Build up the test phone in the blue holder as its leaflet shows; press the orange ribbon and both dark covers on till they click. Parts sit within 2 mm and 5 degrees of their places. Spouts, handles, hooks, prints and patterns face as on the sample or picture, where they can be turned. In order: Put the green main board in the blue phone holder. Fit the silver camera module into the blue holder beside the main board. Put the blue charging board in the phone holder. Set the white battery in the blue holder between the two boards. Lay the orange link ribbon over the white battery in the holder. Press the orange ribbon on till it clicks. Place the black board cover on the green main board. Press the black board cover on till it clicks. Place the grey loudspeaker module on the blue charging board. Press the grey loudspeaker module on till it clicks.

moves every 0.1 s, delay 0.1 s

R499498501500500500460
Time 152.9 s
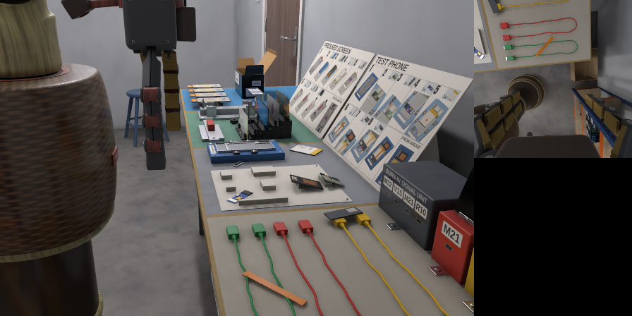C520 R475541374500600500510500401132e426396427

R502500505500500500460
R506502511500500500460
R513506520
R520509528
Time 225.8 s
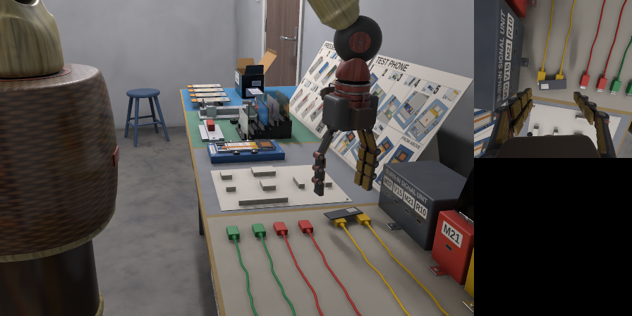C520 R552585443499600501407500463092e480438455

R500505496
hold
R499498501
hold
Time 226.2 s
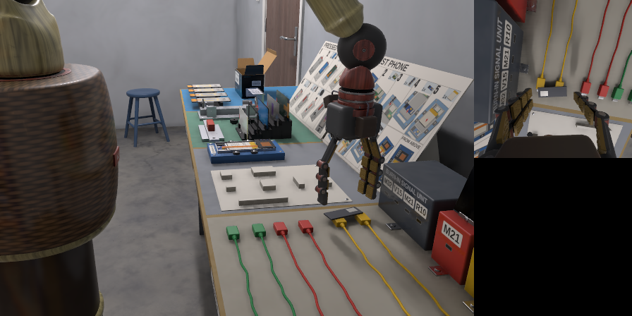C520 R552588441500600500408500462092e482441453

hold
hold
R499499502
hold
hold
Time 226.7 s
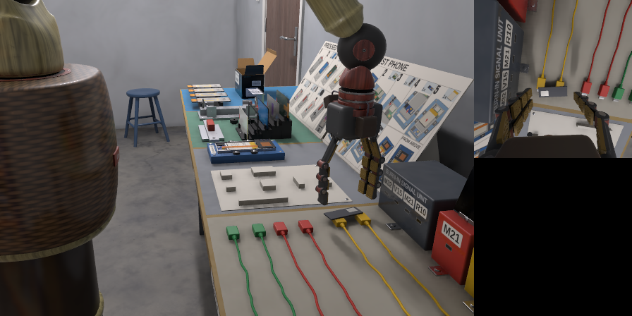C520 R552588441500600500408500462092e482441453

R499498501
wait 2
R499504501
R499509501
R499513501
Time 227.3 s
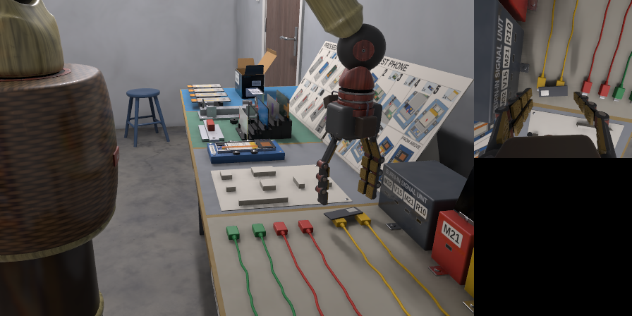C520 R553588442500600500408500462092e482442453

R500513500
R499511500
R498507500
R499502500500500499500
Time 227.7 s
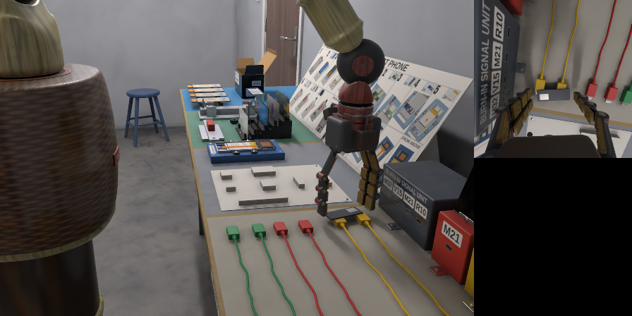C520 R553595442499600500408499462092e484446453

hold
hold
R499498501500500500479
hold
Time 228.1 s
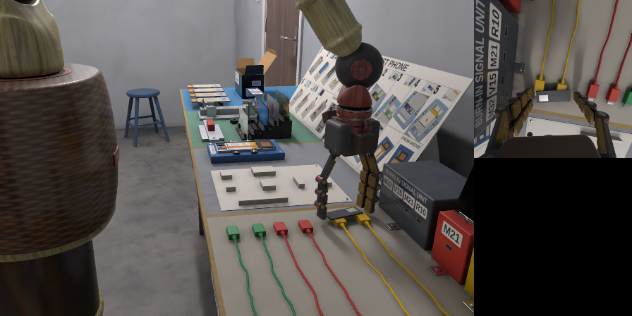C520 R553596442500600500408500462092e484447453

hold
hold
hold
hold
hold
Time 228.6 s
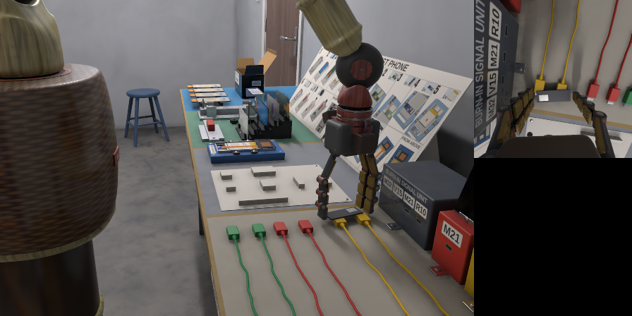C520 R553596442500600500408500462084e484447453

hold
hold
hold
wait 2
R497493500
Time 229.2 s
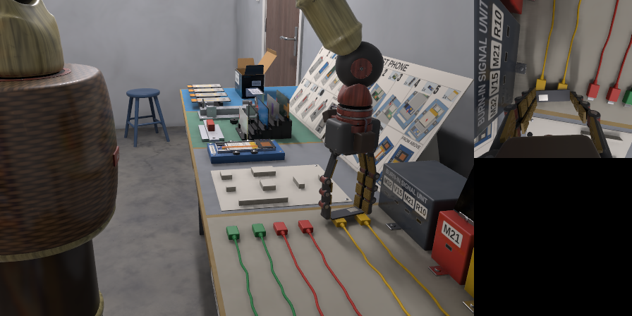C520 R553595442500600500408500462075e484447453

R497484500
R498472502500499500500
R494467508500497500500
R484474522500493500500
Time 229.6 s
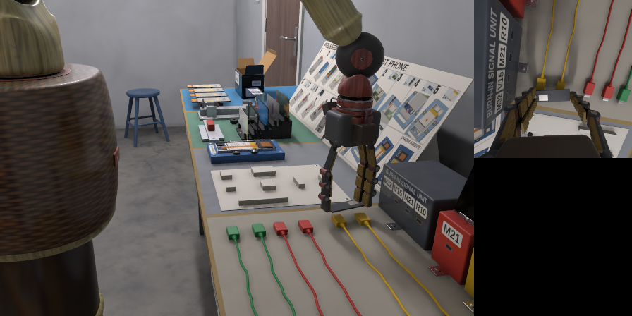C520 R552590442500600500408500462075e482442453

R474487536500489500500
R469496543500485501500
R470497544500482501500
R470498544500480501500
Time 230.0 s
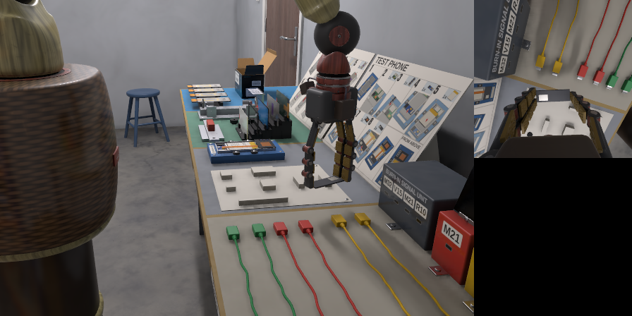C520 R543583455501600500415500448075e476432461

R470499543501479500500
R469499542501478500500
R469498542501478500500
R469498543501479501500
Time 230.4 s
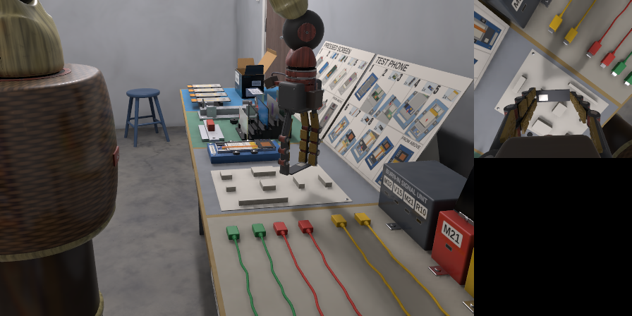C520 R530583474501600499435500424075e471426472

R470499543501479501500
R470499542500479501500
R470498542500479500500
R470498542501479500500
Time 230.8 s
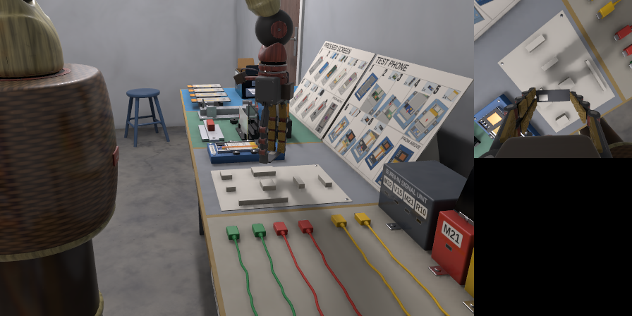C520 R517583493500600499462499407075e465423483

R469499541501479501500
R470499541501479501500
R471499542501480501500
R471499542501483500500
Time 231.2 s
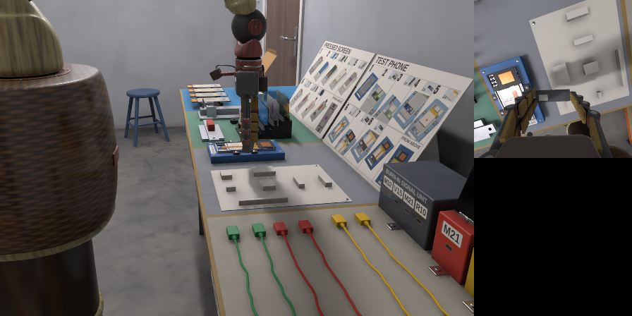C520 R504583511500600499493499400075e459421495

R471500541501486500500
R473503536501491501500
R478505530501496501500
R486508519
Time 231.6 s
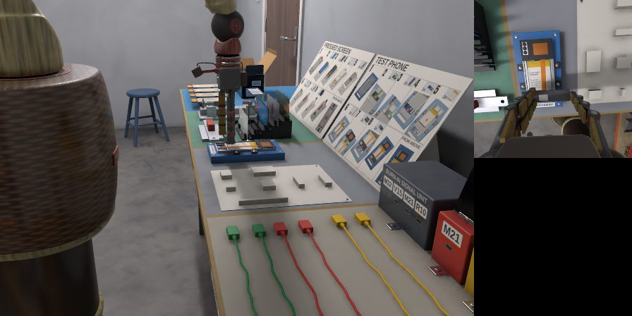C520 R492584529501600499515499401075e452420506

R493508510501500500500
R497505503
R499501500
hold
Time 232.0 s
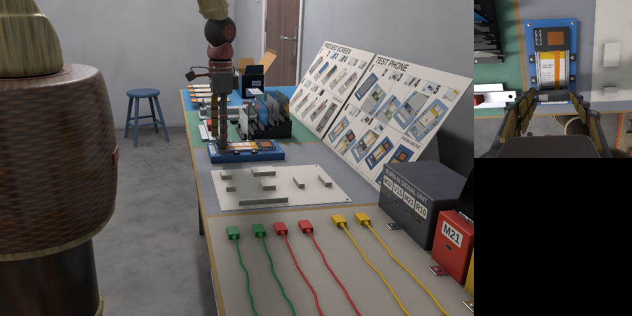C520 R488587535500600500516500401075e452423510

hold
hold
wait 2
R499498498
hold
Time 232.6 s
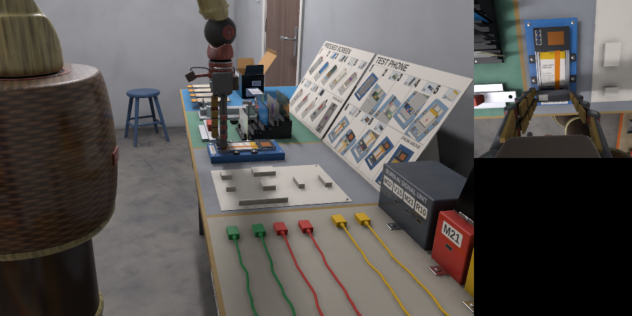C520 R488588535500600500516500401075e452423510

R499498498
hold
hold
R499501499
R499504498
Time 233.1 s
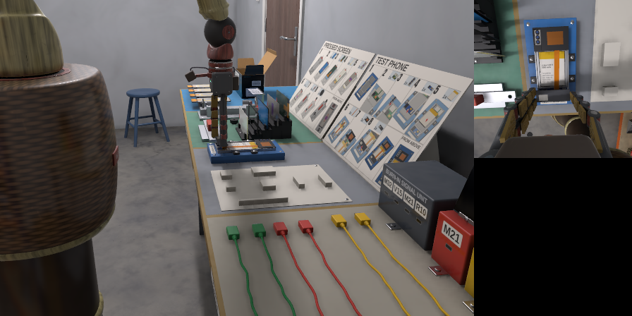C520 R488588534500600500516500401075e452423510

R498506498
R499504498
R499502499
hold
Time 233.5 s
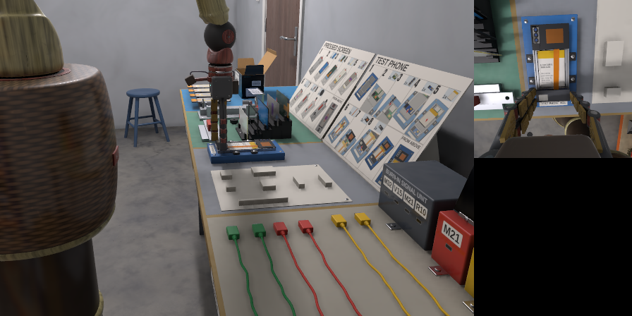C520 R488590534500600500516500401075e453425511

hold
hold
R499498499500501500510
hold
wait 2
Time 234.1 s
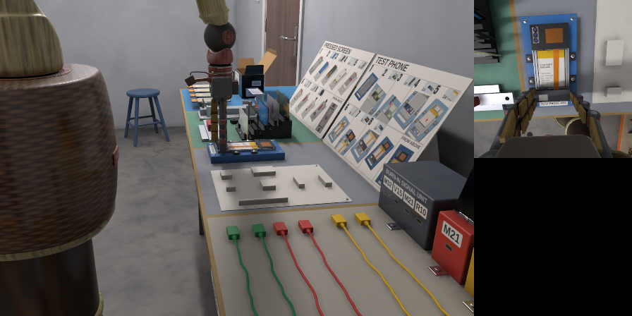C520 R488590534500600500515500401075e453425511

hold
hold
R499496499
R499491499
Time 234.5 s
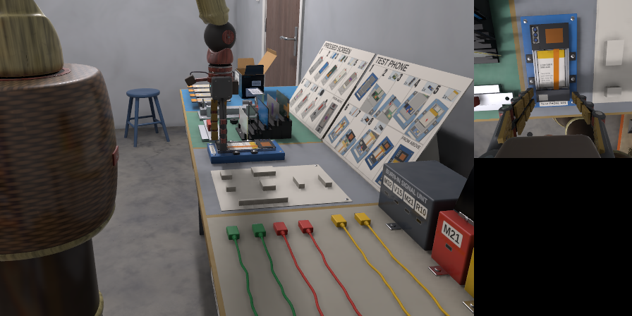C520 R488590534500600500515500401085e453425511

R499490499
hold
hold
hold
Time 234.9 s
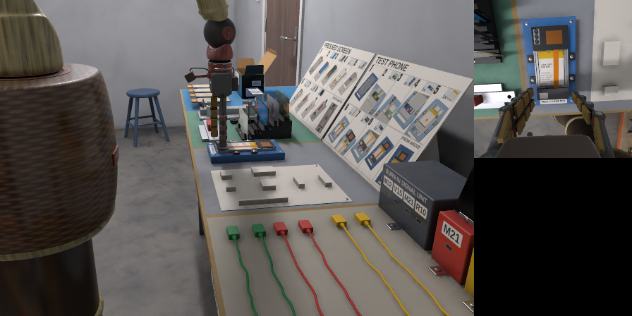C520 R488588534500600500515500401085e452423510

hold
R499498499500500500460
R499498499500500500460
R499498499501500500460
hold
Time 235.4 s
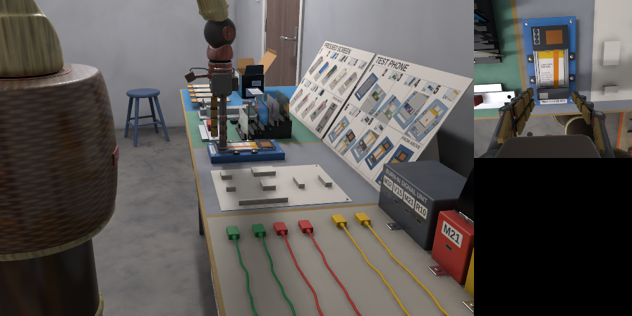C520 R488588534500600500515500401085e452423510

hold
R499499498500500500460
R499499499500500500465
R499498499
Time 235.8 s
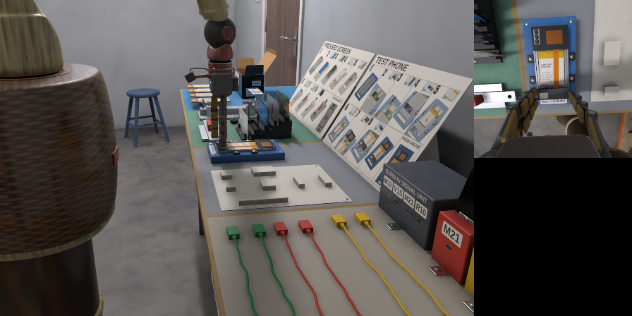C520 R488588534500600500515500401066e452423510

hold
hold
hold
hold
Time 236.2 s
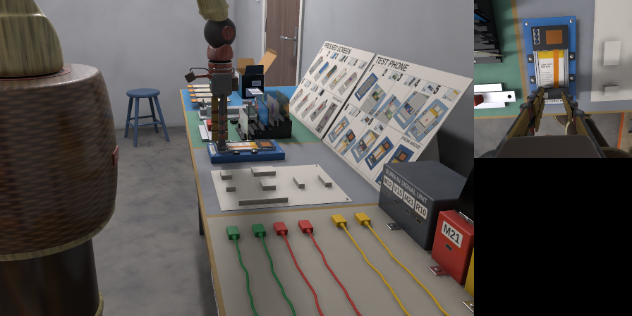C520 R488588534500600500515500401040e452423510

R500501499
R500504499500499500500
R500507499
R500508499
R499511499
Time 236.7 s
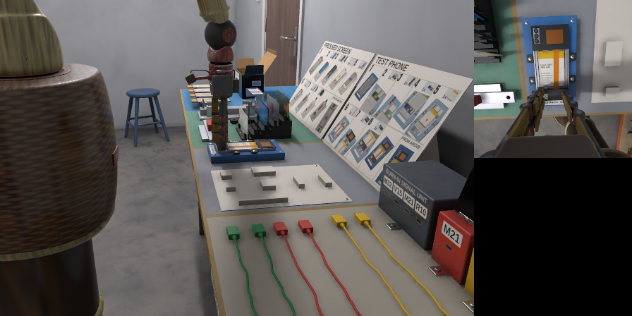C520 R488589534500600500516500401040e453424510

R499515499
R500516499
hold
hold
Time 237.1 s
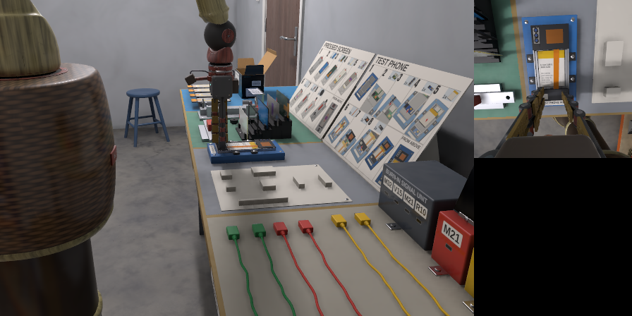C520 R488590534500600500516500401041e454425511

R500509499500500500539
R500501499
R500488499
R500473499
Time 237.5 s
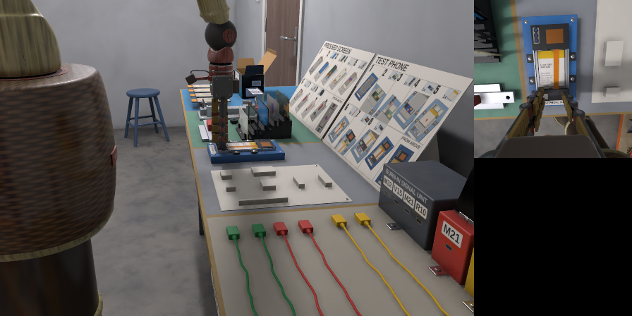C520 R488589534499600500516500401040e453425511

R498459498
R496454498
R497459499
R500467499
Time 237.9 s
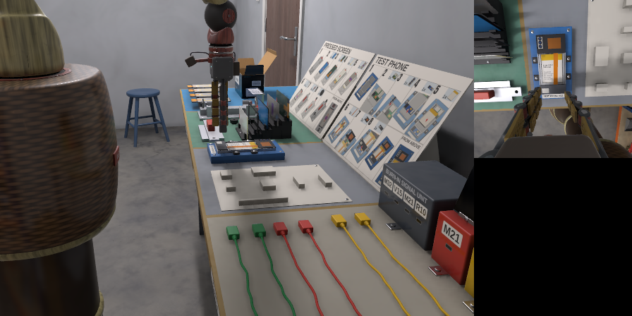C520 R488575534500600500516500401057e446414506

R501476500
R500483499
R499490499
hold
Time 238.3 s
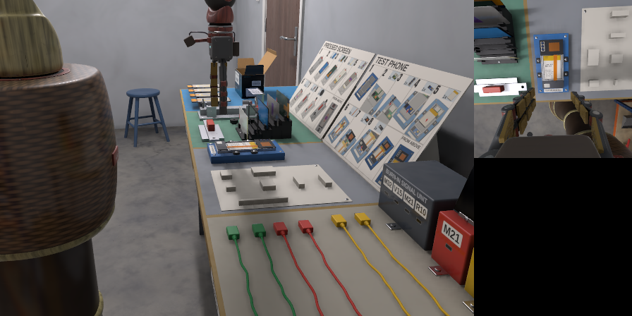C520 R488565534500600500516500401080e441407502

hold
hold
hold
hold
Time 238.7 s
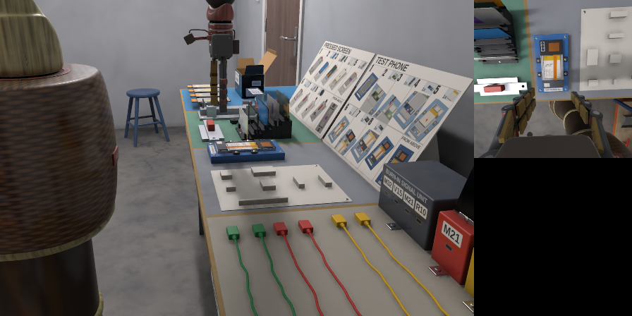C520 R488564534500600500516500401080e440407502

hold
hold
hold
hold
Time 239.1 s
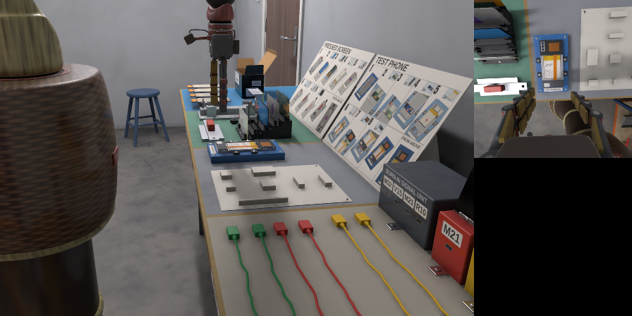C520 R488564534500600500516500401080e440407502

done
